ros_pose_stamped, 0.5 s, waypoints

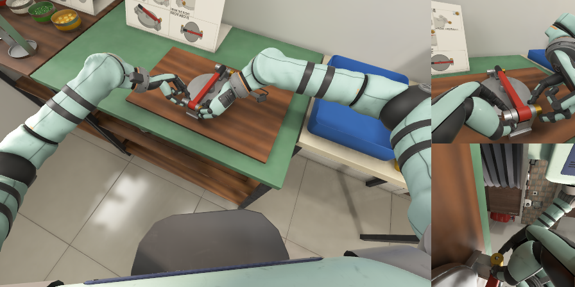R 474 -2 68, 40 62 -68, -81 58 5, 10, tips 10 24 103, 13 56 105, 6 37 55. L 510 49 68, -45 -59 -68, -84 54 9, 8, tips 14 -25 104, 13 -54 105, 6 -37 53. Base. Head -5 54. Camera 153 -6 503, 43 -5 -90, -8 -100 2
right_pose: {position: {x: 0.4736, y: -0.0015, z: 0.0678}, orientation: {x: -0.412, y: 0.819, z: 0.205, w: 0.344}}
right_gripper: {position: 0.0095}
right_thumb: {thumb_x: 0.0096, thumb_y: 0.0242, thumb_z: 0.1034}
right_index: {index_x: 0.0127, index_y: 0.0558, index_z: 0.1050}
right_middle: {middle_x: 0.0057, middle_y: 0.0369, middle_z: 0.0551}
left_pose: {position: {x: 0.5100, y: 0.0492, z: 0.0683}, orientation: {x: 0.455, y: -0.795, z: 0.157, w: 0.370}}
left_gripper: {position: 0.0079}
left_thumb: {thumb_x: 0.0138, thumb_y: -0.0249, thumb_z: 0.1037}
left_index: {index_x: 0.0132, index_y: -0.0535, index_z: 0.1052}
left_middle: {middle_x: 0.0057, middle_y: -0.0374, middle_z: 0.0530}
base: {forward: 0.0000, left: 0.0000, turn_left: 0.000}
head: {pan: -0.085, tilt: 0.946}

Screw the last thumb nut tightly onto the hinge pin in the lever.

right_pose: {position: {x: 0.4711, y: 0.0000, z: 0.0666}, orientation: {x: -0.509, y: 0.721, z: -0.071, w: 0.464}}
right_gripper: {position: 0.0116}
right_thumb: {thumb_x: 0.0132, thumb_y: 0.0210, thumb_z: 0.1045}
right_index: {index_x: 0.0128, index_y: 0.0522, index_z: 0.1050}
right_middle: {middle_x: 0.0057, middle_y: 0.0369, middle_z: 0.0621}
left_pose: {position: {x: 0.5094, y: 0.0484, z: 0.0679}, orientation: {x: 0.455, y: -0.795, z: 0.157, w: 0.370}}
left_gripper: {position: 0.0000}
left_thumb: {thumb_x: 0.0160, thumb_y: -0.0364, thumb_z: 0.1006}
left_index: {index_x: 0.0147, index_y: -0.0426, index_z: 0.1021}
left_middle: {middle_x: 0.0057, middle_y: -0.0375, middle_z: 0.0531}
head: {pan: -0.086, tilt: 0.943}
